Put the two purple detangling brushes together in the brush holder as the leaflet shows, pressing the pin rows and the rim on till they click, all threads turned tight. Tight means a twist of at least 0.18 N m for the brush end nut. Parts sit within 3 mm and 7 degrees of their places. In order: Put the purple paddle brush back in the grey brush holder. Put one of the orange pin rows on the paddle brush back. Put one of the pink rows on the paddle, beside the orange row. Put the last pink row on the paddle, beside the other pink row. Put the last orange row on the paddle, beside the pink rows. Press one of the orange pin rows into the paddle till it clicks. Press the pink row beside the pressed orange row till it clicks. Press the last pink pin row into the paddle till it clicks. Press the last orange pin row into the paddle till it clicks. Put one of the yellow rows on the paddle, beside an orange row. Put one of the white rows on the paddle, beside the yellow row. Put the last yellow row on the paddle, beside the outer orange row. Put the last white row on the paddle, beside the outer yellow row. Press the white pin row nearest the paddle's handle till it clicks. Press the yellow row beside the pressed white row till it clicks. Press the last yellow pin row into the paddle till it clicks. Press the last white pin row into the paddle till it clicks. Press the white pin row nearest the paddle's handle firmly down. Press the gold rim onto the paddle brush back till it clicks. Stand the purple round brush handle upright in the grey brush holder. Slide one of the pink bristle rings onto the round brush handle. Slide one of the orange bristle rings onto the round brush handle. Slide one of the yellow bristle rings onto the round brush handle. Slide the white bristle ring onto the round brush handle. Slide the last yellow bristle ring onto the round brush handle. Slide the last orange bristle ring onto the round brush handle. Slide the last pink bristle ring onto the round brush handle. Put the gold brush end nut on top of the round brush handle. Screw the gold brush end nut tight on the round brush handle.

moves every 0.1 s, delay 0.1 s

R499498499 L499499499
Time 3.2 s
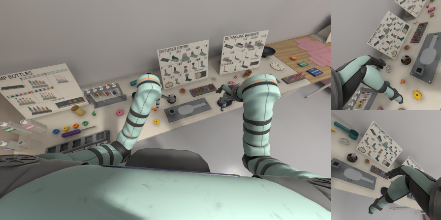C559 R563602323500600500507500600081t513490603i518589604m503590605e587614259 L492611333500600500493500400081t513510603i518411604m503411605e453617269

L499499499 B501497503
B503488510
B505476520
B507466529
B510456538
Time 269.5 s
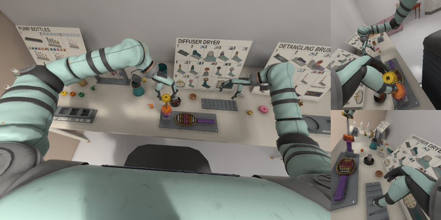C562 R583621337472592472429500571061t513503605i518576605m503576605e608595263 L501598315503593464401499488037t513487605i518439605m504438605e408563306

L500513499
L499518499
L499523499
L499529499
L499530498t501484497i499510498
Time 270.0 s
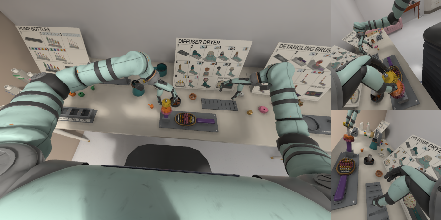C562 R583621337472592472430500571061t513503605i518576605m503576605e608595263 L502610315503593464401499489037t514487604i518439605m504437605e409571304

L499522499
L499513499t500485497i499509498
hold
L500500499i500509498
Lt500482497i500510498
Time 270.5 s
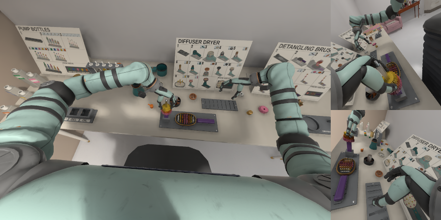C562 R583621337472592472429500571061t513503605i518576605m503576605e608595263 L502618315503593465401499489037t513487604i517439605m504438605e409575303

Lt500484498i500509498
Lt500487498i500507498m500504499
Lt500496500i500502500m500502500
Lt500501500i500499500m500499500
Lt500501500i500499500m500499500
Lt500502500i500498500m500498500
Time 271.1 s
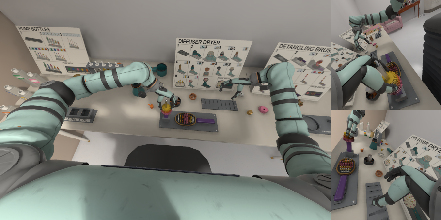C562 R583621337472592472429500571061t513503605i518576605m503576605e608595263 L502618315503594465401499489039t513489605i518438605m504437605e409575303

L499499499t500502500i500498500m500497500
Lt500505500i499493500m500494500
Lt500505500i500491500m500492500
Lt499503500
Li500496500
hold
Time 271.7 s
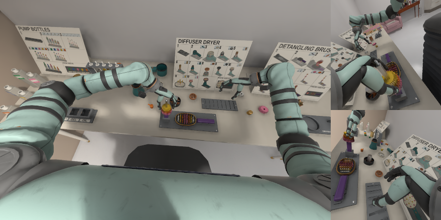C562 R583621337472592472429500571061t513503605i518576605m503576605e608595263 L502618315503594465401499489053t513494605i518429605m504428605e409575302

hold
hold
R503500500500502500500t500501500 L499494502
R508502502500505500500t500505500i500496500m500498500 L499489505
R516505505501510499500t500501500i500498500 L497483512
R522508506501514498500t500503500i500498500 L494478520
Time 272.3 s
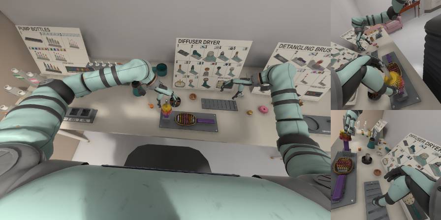C562 R586622338470592473434500575057t513505605i518574605m503575605e609595263 L501615317503593465401499489055t513494605i518428605m504427605e409574303

R525509507500516498500t500511500i500493500m500495500 L487482524
R526510508500517498500t500502500i500498500m500499500 L478489525
R526510508501517497500t500509500i500494500m500496500 L466499523
R526509508501517497500t500495500i500503500m500501500 L458508521
R526509508501518498500 L455512519
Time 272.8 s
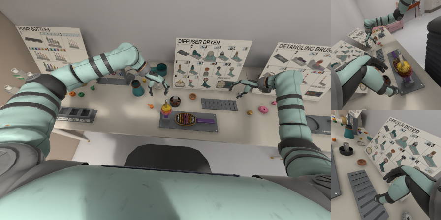C562 R600629343466593484460501592045t513512605i518568605m503571605e609596260 L489610330503593465401499489055t513494605i518428605m504427605e406568304

R526509508501518497500e496504499 L454513518
R526510508501517497500e496504501 L455513518
R527510509501517497500 L456512519
R527510509501518497500 L457512518
R526509509501518497500 L460511516
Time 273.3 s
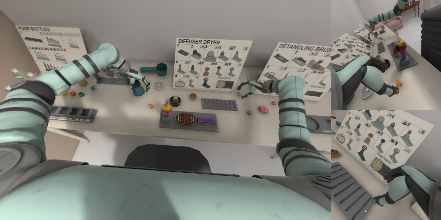C562 R615635349466594496492502600054t513506605i518572605m503572605e609597259 L465617341503593465401499489055t513494605i518428605m504427605e398569298

R526509508501517498500 L470508512
R526509508501517498500 L480505507
R525509508501517497500 L490501503
R523508507501515497500
R517506505500512498500 L500499499
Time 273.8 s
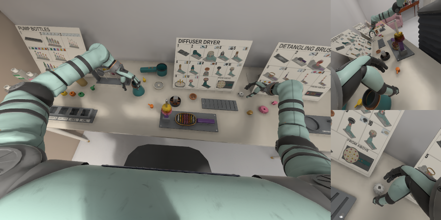C562 R630641354470595507524500597054t513506605i518572605m503572605e608596261 L453621346503593465401499489055t513494605i518428605m504427605e397570297

R511503503500508498500
R505500502
hold
hold
hold
hold
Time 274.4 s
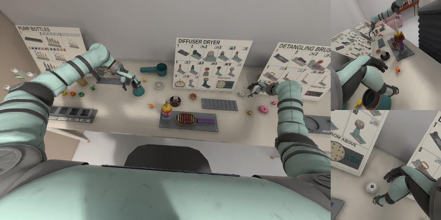C562 R634643356473596510533500594054t513506605i518572605m503572605e608595264 L453621346503594465401499489055t513494605i518428605m504427605e397570297

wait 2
R497502501500503500500
R493506503500506500500
R490511505500507500500
R489515506500508500500
R490515505501506500500
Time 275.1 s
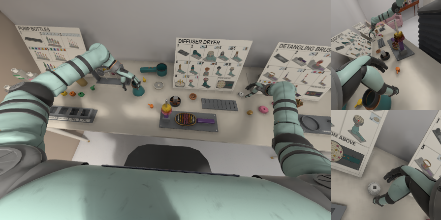C562 R632646357473596511540500592054t513506605i518572605m503572605e606597264 L453621346503594465401499489055t513494605i518428605m504427605e397570297

R493513503501503500500
R496509501500502500500
R498505500
hold
hold
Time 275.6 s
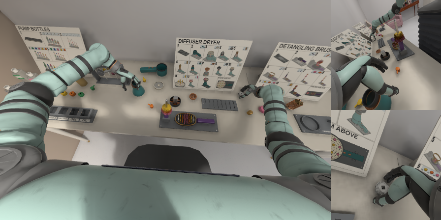C562 R629653360474596514546500589053t513506605i518572605m503572605e602599266 L453621346503594465401499489055t513494605i518428605m504427605e397570297

hold
Rt500501500i500498500m500497501
Rt500503500i500495500m500495501
Rm500495500
Ri500495500m500495500
R499501498t500503500i500495500m500495500
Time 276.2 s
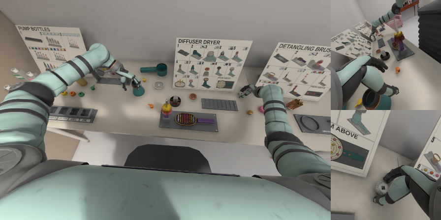C562 R629653360474596514546499589048t513508605i518568605m503570605e602599266 L453621346503594465401499489055t513494605i518428605m504427605e397570297

Ri500495500m500495500
Rt500503500i500495500m500495500
Rt500503500i500494500m500495500
Rt500504500i500494500m500495500
Rt500504500i500494500m500495500
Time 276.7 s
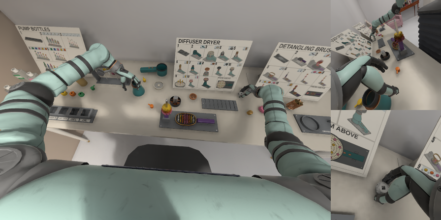C562 R629653360474596514546499589038t513512605i518560606m503566605e602599266 L453621346503594465401499489055t513494605i518428605m504427605e397570297

Rt500505500i500494500m500495500
Rt500500499i500499499m500495500
Ri500500499m500495500
Rm500495500
R499500498
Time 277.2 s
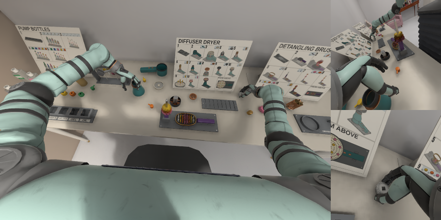C562 R629653360474596514546499589034t513512604i518558605m504560605e602599266 L453621346503594465401499489055t513494605i518428605m504427605e397570297

Rm500496500
Rt500506500i500498500m500499500
Rt501514498i499493498m500498499
Rt501521496i499489497m500495498
Rt501521495i499488496m500494498
Ri500487496m500492498
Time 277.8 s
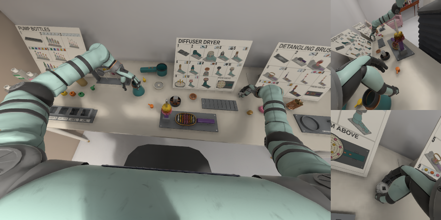C562 R629653360474596514546500589030t513515604i518557605m504559605e602599266 L453621346503594465401499489055t513494605i518428605m504427605e397570297

Rt501520496
hold
hold
hold
Le503508499
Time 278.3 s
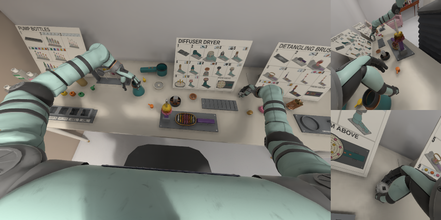C562 R629653360474596514546500589030t513515604i519557605m503559605e602599266 L453621346503594465401499489055t513494605i518428605m504427605e397570297

Le507519496
L501498499e511526495
Le514527495
Le517526495
Le519525496
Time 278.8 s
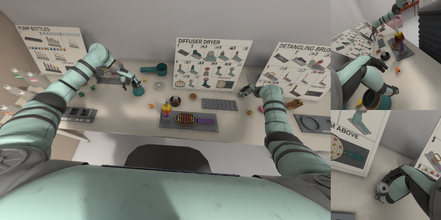C562 R629653360474596514546500589030t513515604i519556605m503558605e602599266 L453621346503594465401499489055t513494605i518428605m504427605e401580294

Le521524497
L500499499e518518498
Le510507500
hold
hold
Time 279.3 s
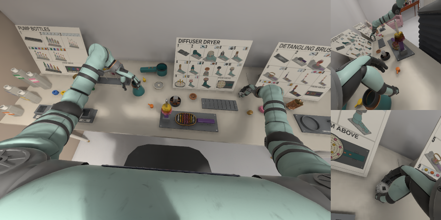C562 R629653360474596514546500589030t513515604i519556605m503558605e602599266 L453621346503593465401499489055t513494605i518428605m504427605e409590292

R499494498 L494497499
R497486497500499500500 L486494500
R489478495500496500500 L477490500
R479473492500493500500 L468486501
R467473488500490500500 L462484501
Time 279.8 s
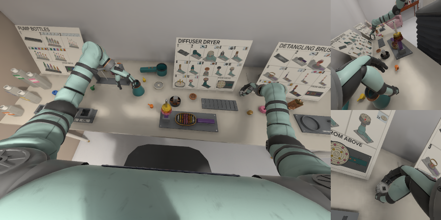C562 R625647358474596513542500591030t513515604i519556605m503558605e603600263 L445618346503594465401499489055t513494605i518428605m504427605e405588292

R458476485500487500500 L460484501
R454478483500486501500 L460484502
R453479483500485501500 L461484502
R453480483499485501500 L462484502
R453479483499485501500e497504494 L465485502
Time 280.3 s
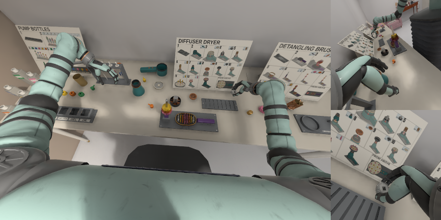C562 R602635350472596506519499598030t513515604i519556605m503558605e604605253 L424610348503594465401499489055t513494605i518428605m504427605e396578292

R453479483500485501500e496504497 L474489500
R453479483500485501500t502521495i498488497 L484492500
R452479483499485501500 L492496499
R453479483499485501500
R453479483499485501500
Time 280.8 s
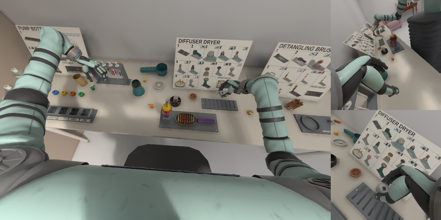C562 R576624341472596498492500600030t513515604i517557605m503558605e603606250 L413606349503593465401499489055t513494605i518428605m504427605e393572293

R453479483499485501500e496499511
R453479483500485501500e494499514
R453479484500485501500e495497516
R453479483499485501500e494495520
R453478483499485501500e492494523
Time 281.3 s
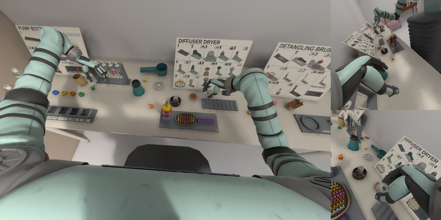C562 R548612331474596489463500593030t513515604i517557605m503558605e600605258 L413606349503593465401499489055t513494605i518428605m504427605e393572293

R453478483500485501500e490494525
R453479483500484501500e487493527
R453479483499485501500e484492529
R453478483499485501500e482490531
R452478482500485501500e478489531
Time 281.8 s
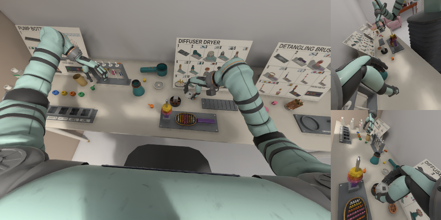C562 R525603323477596483441500581030t513515604i517557605m503558605e595602269 L413606349503593465401499489055t513494605i518428605m504427605e393572292

R454479483500486501500e475489530
R459483484500487501500e475490525
R466489486500489500500e477493519 L501498499
R478494491500493500500
R489499495500496501500
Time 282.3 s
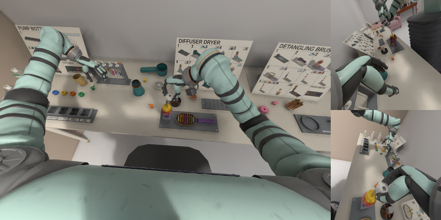C562 R503595315482596478424501565030t513515604i517557605m503558605e583597283 L413606349503593465401499489055t513494605i518428605m504427605e394572292

hold
Rt501520495i500487496
hold
hold
hold
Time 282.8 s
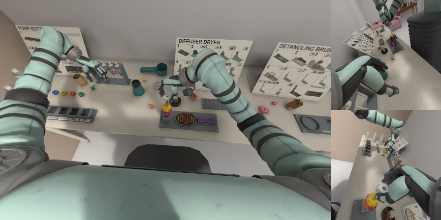C562 R501595314482596478423500563030t513515604i518557605m503558605e581597284 L413606349503593465401499489055t513494605i518428605m504427605e393572292

hold
L502498498
R502499498 L503498498
hold
hold
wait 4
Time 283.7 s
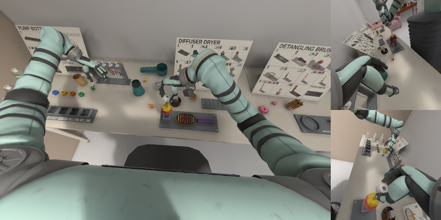C562 R501595314482596478423500563030t513515604i518557605m503558605e581597284 L414606349503593465401499489055t513494605i518428605m504427605e393572292

R501501500t500520495
R500503501501499500500
R500507500502499499500
R500511499
R500515499501500500500
R501518499e495515485
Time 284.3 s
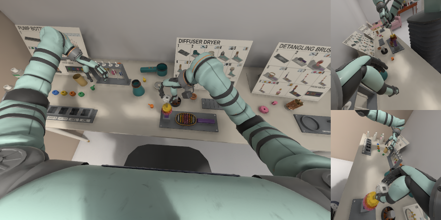C562 R501599315483596479422500563030t512515604i518557605m503558605e580599282 L414606349503593465401499489055t513494605i518428605m504427605e393572292

R501525499
R501529499
R501523499
R501514499
R501506499
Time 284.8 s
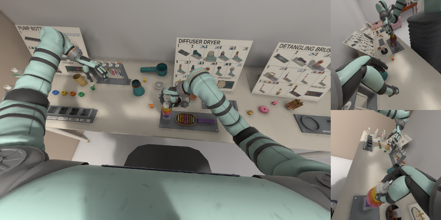C562 R501612315483596479422499563030t512515604i518556605m503558605e579607273 L414606349503593465401499489055t513494605i518428605m504427605e393572292

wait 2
Rt501515497i500491497m500494498
Rt500505499i500497499m500498499
Rt500499500i500501500m500501500
Rt500499500i500502500
Rt500499500i500502500m500502500
Rt500498500i500502500m500503500
Rt500495500i500507500m500507500
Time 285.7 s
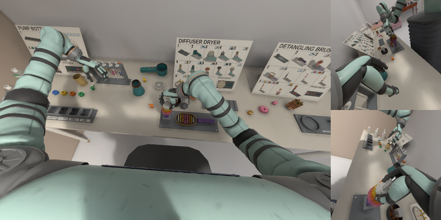C562 R501614315483596479422499563035t512512604i518559605m503560605e579608272 L414606349503593465401499489055t513494605i518428605m504427605e393572292

Rt501494500i500510500m500509500
Rt501496500
Rt501500500
hold
hold
R502495500
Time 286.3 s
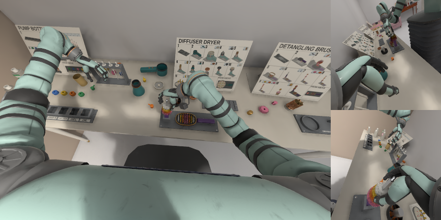C562 R501614315483596479422499563048t513508604i518569605m503570605e579608272 L414606349503593465401499489055t513494605i518428605m504427605e393572292

R504490503
R508484508
R512478512e505488514
R514472514e506484518
R513467513e508479521
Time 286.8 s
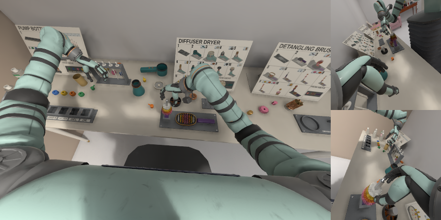C562 R504608319483596479422499563048t513509604i518569605m503570605e581604276 L414606349503593465401499489055t513494605i518428605m504427605e393572292

R509464508e508476522
R504463503e506475521
R502470500e503480517
R502480499
R501489499
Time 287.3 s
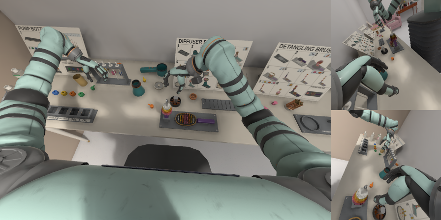C562 R507590323483596479422499563048t513509604i518569605m503570605e584592287 L414606349503593465401499489055t513494605i518428605m504427605e393572292

hold
hold
hold
B500501498
B498504493
B494508486
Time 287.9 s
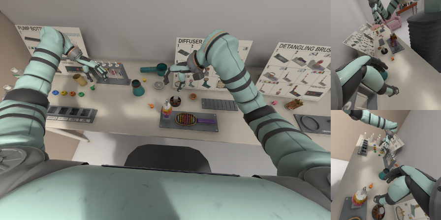C562 R507588323483596479422499563048t513509604i518569605m503570605e584590289 L414606349503593465401499489055t513494605i518428605m504427605e393572292

B491512479
B489516471
B486520464
B484524457
B482528451
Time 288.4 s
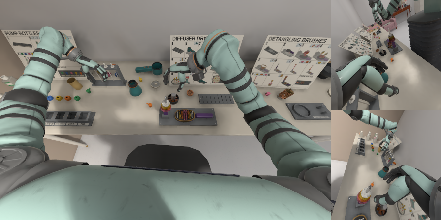C562 R507588323482596479422499563048t513509604i518569605m503570605e584590289 L414606348503594465401499489055t513494605i518428605m504427605e393572292

B480531445
B477535440
B476537435
L499498498 B475540430
B473542427
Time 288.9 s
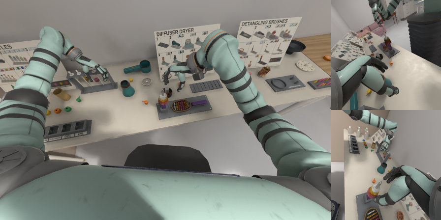C562 R507588323482596479422499563048t513509604i518569605m503570605e584590289 L414606349503593465401499489055t513494605i518428605m504427605e393572292

B472544424
B472545421
B472546419
B471547418
B470548418
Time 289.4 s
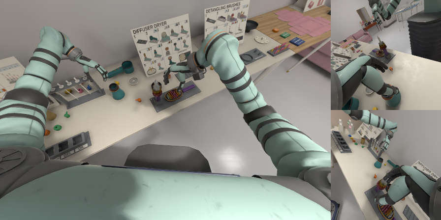C562 R507588323482596479422499563048t513509604i518569605m503570605e584590289 L414606349503593465401499489055t513494605i518428605m504427605e393572293

B471547418
B471546419
B472546421
B473544423
B473542426
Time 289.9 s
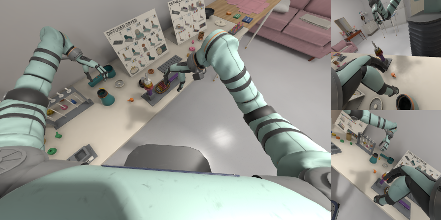C562 R507588323482596479422499563048t513509604i518569605m503570605e584590289 L414606349503593465401499489055t513494605i518428605m504427605e393572293

B474540430
B476538435
B478535440
B480531445
B482528450
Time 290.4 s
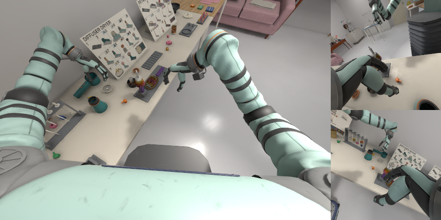C562 R508588323483596480422499563048t513509604i518569605m503570605e585590289 L414606349503594465401499489055t513494605i518428605m504427605e394572293

B484524456
B486520463
B489517471
B491513478
B494508485
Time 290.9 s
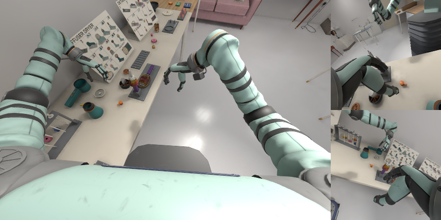C562 R508588323483596479422499563048t513509604i518569605m503570605e585590289 L414606349503593465401499489055t513494605i518428605m504427605e394572293

B497504492
hold
hold
hold
hold
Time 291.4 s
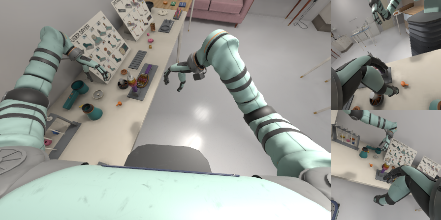C562 R508588323482596479422499563048t513509604i518569605m503570605e585590289 L414606349503593465401499489055t513494605i518428605m504427605e393572292

hold
L498499498
L489503496503502502500
L474509492507504504500e489499491
L456515487510507507500e483497484
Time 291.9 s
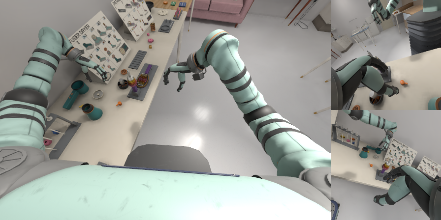C562 R507588323483596479422499563048t513509604i518569605m503570605e585590289 L411607348501594466400498490055t513494605i518428605m504427605e393572292

L438518480512512510500e479495479
L425517473512516513500e476492474
L417514467512520516500e474488471
L413507462510524518500e475484469
L414498459506527519500e478481469
